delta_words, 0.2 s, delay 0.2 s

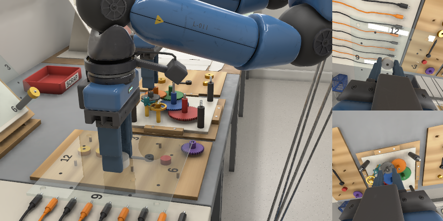R -44 348 967, 0 100 0, 23 0 97, 26. L -76 312 542, 0 100 0, 22 0 97, 33. Base. Camera 440, -1 40 91, 100 1 0

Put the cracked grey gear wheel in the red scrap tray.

R down 26 L up 1 tipaway 0 close 33 B500500500
